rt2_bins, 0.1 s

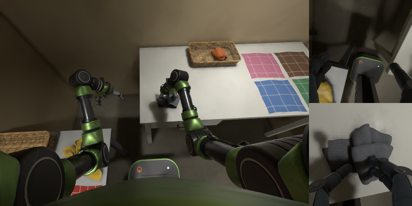R 552 -123 854, 0 -15 -99, 0 -99 15, 31, tips 0 -25 146, 12 23 147, -12 24 147. L 507 239 948, 0 0 -100, 17 -98 0, 116, tips 0 67 145, 12 -66 147, -12 -66 147. Base. Head -3 62. Camera 98 -3 1663, 47 -2 -88, -5 -100 0

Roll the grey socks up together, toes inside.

0 128 131 129 142 128 128 176 128 128 128 128 128 128 128 128 128 128 128 128 128 128 128 21 128 128 128 128 128 128 128 128 128 128 128 128 128 128
